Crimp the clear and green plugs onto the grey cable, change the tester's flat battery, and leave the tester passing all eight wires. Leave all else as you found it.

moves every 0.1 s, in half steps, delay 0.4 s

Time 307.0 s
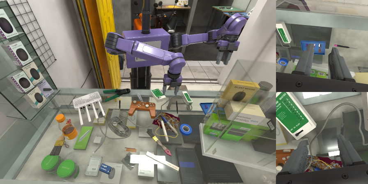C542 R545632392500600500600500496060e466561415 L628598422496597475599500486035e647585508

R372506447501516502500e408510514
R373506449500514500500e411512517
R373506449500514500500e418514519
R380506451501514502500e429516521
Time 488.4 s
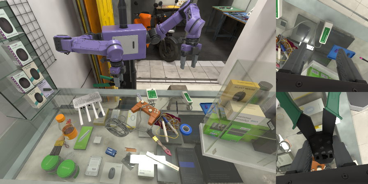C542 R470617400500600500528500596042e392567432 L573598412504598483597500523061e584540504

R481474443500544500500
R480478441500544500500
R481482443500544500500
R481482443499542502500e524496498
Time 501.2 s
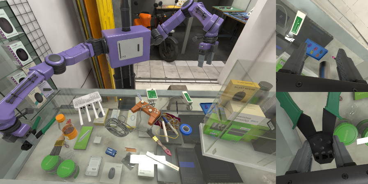C542 R366650323500600501600500491042e386586404 L600598419508598484589500545061e589539511

hold
R500502500500502500520
hold
hold
hold
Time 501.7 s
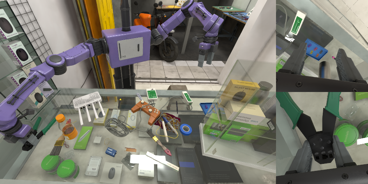C542 R367651323500600501600500491042e387587404 L600598419508598484589500545061e589539511

hold
hold
R500466500
R500430500
R504400501
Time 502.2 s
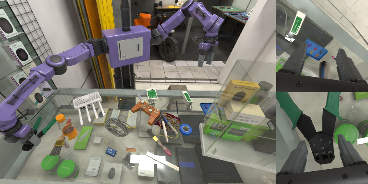C542 R366651323500600501600500490062e387587404 L600598419508598484589500545061e589539511

R508392506
R515384509
R520378511e496460509
R528378511500498500500
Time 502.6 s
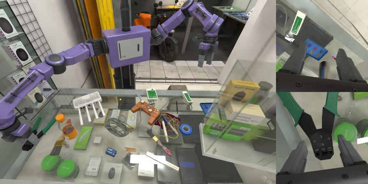C542 R366646323500600501600500490062e386585404 L600598419508598484589500545061e589539511

R537384515500498500532
R558400518500496500500
R580416522500494500500
R600436527500490500500
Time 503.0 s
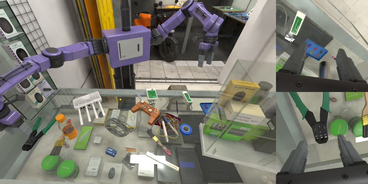C542 R369625324500600500600500490062e385576406 L600598419508598484589500545061e589539511

R613448528500488500500 L500500500
R622464530499488498500e489486513
R625476533499488498500e494490508
R627488535499488498500e498492507
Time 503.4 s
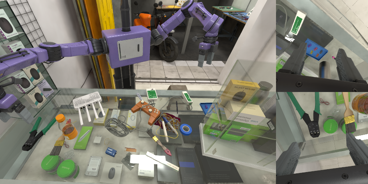C542 R380605327500600500600500493094e383568410 L600598419508598484589500545061e589539511

R628494537498488499500e504490501
R628496539498488499500e510488497
R627498541498486499500e515486494
R620498549499486498500e515484496
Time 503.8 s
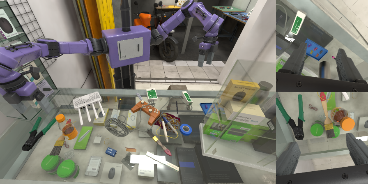C542 R399598332500600499600500500094e381566412 L600598419508598484589500545061e589539511

R615498559499488498500e512484499
R606496571499488498500e505486503
R599494584498488499500e502486506
R593494593499488498500e500484508
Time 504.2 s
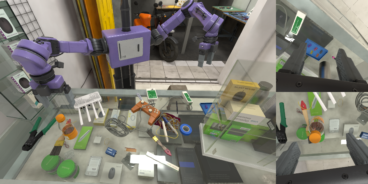C542 R421597339500600497600501507094e382564412 L600598419508598484589500545061e589539511

R590492598499490498500e502482508
R589492601499490498500e508478506
R587492601499490498500e514476505
R587494603499490498500e521472503
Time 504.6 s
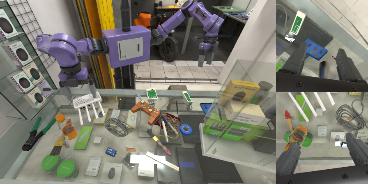C542 R442596353500600495599501516094e384560413 L600598419508598484589500545061e589539511

R587494603499490498500e529468499
R587494603499490498500e537464499
R583494596501490498500e541464498
R559496567501492498500e531476498
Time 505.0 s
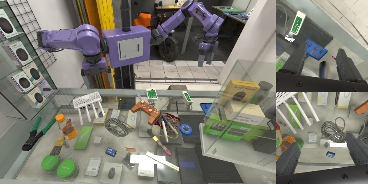C542 R456595368501600494598501521094e385557413 L600598419508598484589500545061e589539511

hold
hold
hold
hold
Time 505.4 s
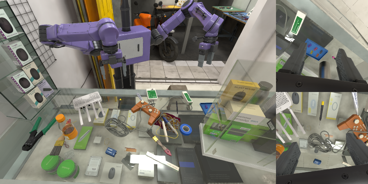C542 R471594386501600492596501527094e391551414 L600598419508598484589500545061e589539511

hold
hold
R509512496500514500460
R513526488502528499460
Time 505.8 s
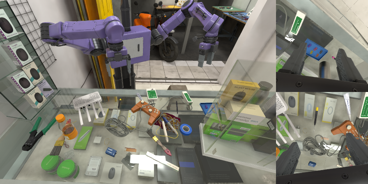C542 R475593390502600493596500529094e393550413 L600598419508598484589500545061e589539511

R518536481502538499460
R518536481502540499500
R518536481502538499500
R518536483502538499500e522502488
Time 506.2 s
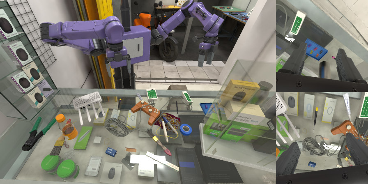C542 R475594390502600493596500527082e393550413 L600598419508598484589500545061e589539511

R518536483501538498500e522504488
R518536483501540498500e524504488
R518536481501540498500
R520536482502540499500
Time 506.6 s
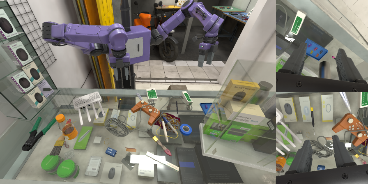C542 R478600387501600494600499503042e397548412 L600598419508598484589500545061e589539511

R520536482502538499500
R520536482502538499500
R518536483501538498500e524504490
R518536483501540498500e526506489
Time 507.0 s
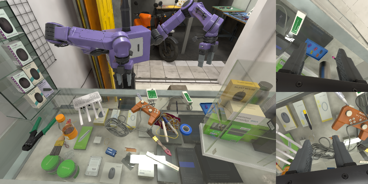C542 R482607384500600496598499479042e401549410 L600598419508598484589500545061e589539511

R518540481502542499500e528506488
R520542480502544499500e532504489
R522544480502542499500e532506489
R522546482499540498500e530508490
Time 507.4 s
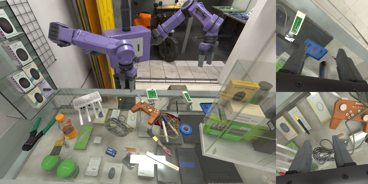C542 R486613381500600497590499456042e407548408 L600598419508598484589500545061e589539511

R519546485499536498500
R515546488499532498500
R515552488502530499500
R516556490502528499500
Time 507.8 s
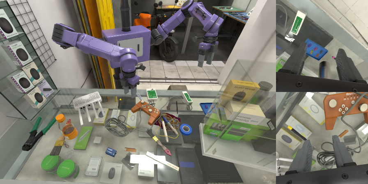C542 R489621377499600499575500433042e412549406 L600598419508598484589500545061e589539511

R513542493502520499500
hold
R502502499499504498500
R498498501e495504497
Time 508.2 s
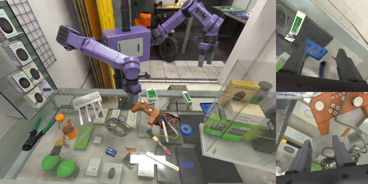C542 R492630375500600499559500419042e418551405 L600598419508598484589500545061e589539511

Re495504497
hold
R500504500500498500500
R501522502500494500500
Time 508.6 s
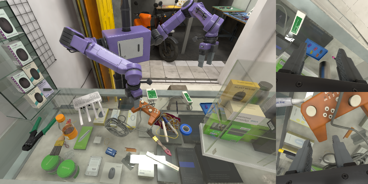C542 R494635373500600500551500414042e421552404 L600598419508598484589500545061e589539511

R500544506500488500500
R498556507500488500500e505526486
R499558504500490500500e505528486
R499552502e507526488
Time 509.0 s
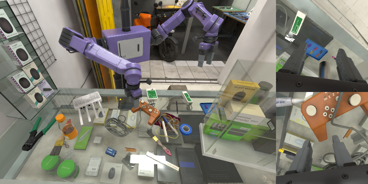C542 R494635373500600500551500414042e420553403 L600598419508598484589500545061e589539511

R500546500e508520490
R500528500e505512495
R500512500e501506498
hold
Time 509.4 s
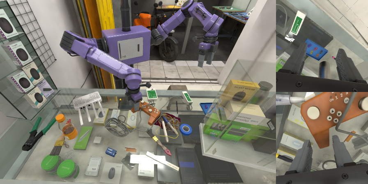C542 R494644374500600500556500417042e421557401 L600598419508598484589500545061e589539511

hold
hold
R500500500
hold
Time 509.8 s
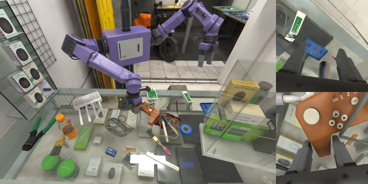C542 R494650374500600500557500418042e422559400 L600598419508598484589500545061e589539511

hold
hold
hold
R498500501500500500495
hold
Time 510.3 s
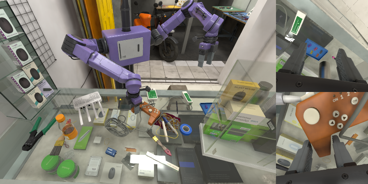C542 R494650374500600500557500418042e422559400 L600598419508598484589500545061e589539511

R500500500500500500495
R500500500500500500495
R500500500500500500495
R500500500500500500495
hold
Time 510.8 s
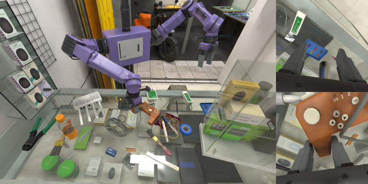C542 R494650374500600500557500418035e422559400 L600598419508598484589500545061e589539511

R500502500500500500495
hold
hold
R492500492500494500500
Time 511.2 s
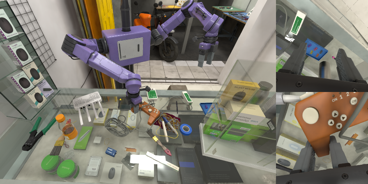C542 R494650374500600500557500418031e422559400 L600598419508598484589500545061e589539511

R481500484500488500500
R473498476500482500500
R468498473500480500500
R468498473500478500500
R468500473500478500500e470516496
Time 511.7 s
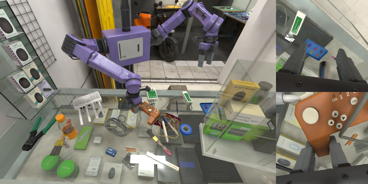C542 R493650374500600500558500419031e422559400 L600598419508598484589500545061e589539511

R470500473500478500500e470518496
R470500471500478500500
R468500471500478500500
R468500473500480500500
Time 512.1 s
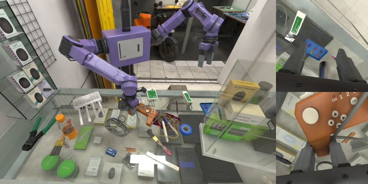C542 R488650370500600500568500426031e417561400 L600598419508598484589500545061e589539511

R478500481500486500500
R489500490
hold
hold
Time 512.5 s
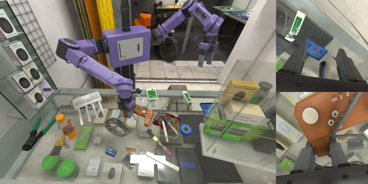C542 R483650365500600500577500437031e413564399 L600598419508598484589500545061e589539511

R500500500500500500512
hold
hold
hold
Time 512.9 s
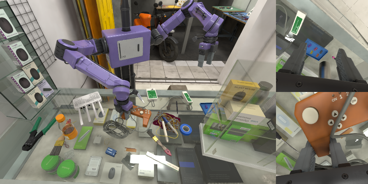C542 R480650362500600500581500442031e411565399 L600598419508598484589500545061e589539511

hold
hold
hold
hold
R501474502
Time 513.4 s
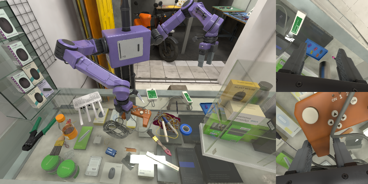C542 R480650362500600500581500442043e411565399 L600598419508598484589500545061e589539511

R501448502
R500428500e487474514
R501426502e487476514
R503422503500496500500e491476513
R506418509500492500500e496468516
R513412519500484500500e498466517
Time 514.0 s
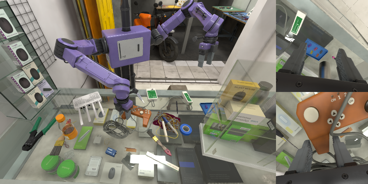C542 R480646362500600500581500442043e410563400 L600598419508598484589500545061e589539511

R522406529500476500540e503464518
R532404541500468500540e509464518
R538406550500464500540e517464518
R547414560500462500518e525466516
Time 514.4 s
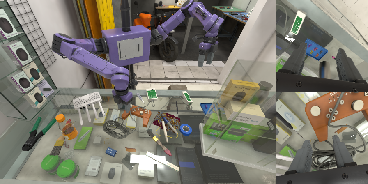C542 R481630363500600500583500444043e408556403 L600598419508598484589500545061e589539511

R557420566500462500500e533466516
R564426572502462499500e541466514
R568428577502462499500e548468516
R568430579500462500500e550468518
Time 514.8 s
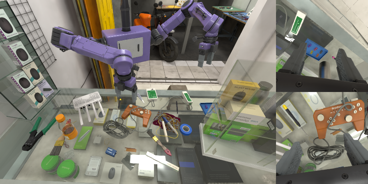C542 R486613371500600499592499461094e411550406 L600598419508598484589500545061e589539511

R568432579500460500500e555470519
R568430579500460500500e558470522
R565434574502462499500e558476522
R544456550500474500500
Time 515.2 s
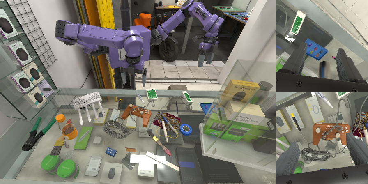C542 R496601382501600500598499481094e416545408 L600598419508598484589500545061e589539511

R523480523
R503496505
hold
hold
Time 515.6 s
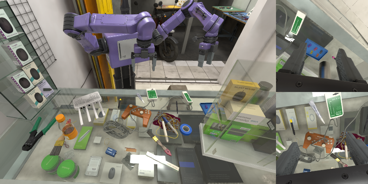C542 R508588396500600500600500506094e426540412 L600598419508598484589500545061e589539511

hold
hold
hold
hold
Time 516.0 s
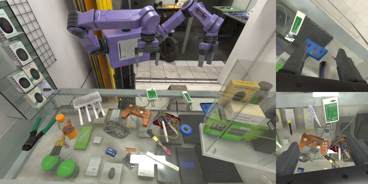C542 R511586399500600500599500512094e429539414 L600598419508598484589500545061e589539511

hold
hold
R500500500
hold
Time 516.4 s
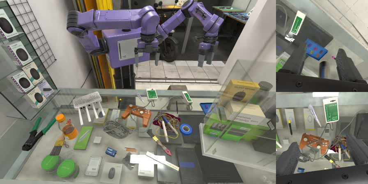C542 R511586399500600500599500511094e429539414 L600598419508598484589500545061e589539511

hold
hold
hold
hold
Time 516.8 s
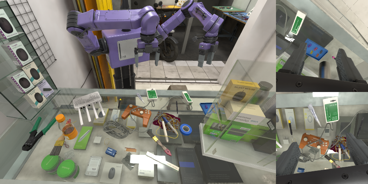C542 R511586399500600500599500511094e429539414 L600598419508598484589500545061e589539511

hold
hold
hold
hold
hold
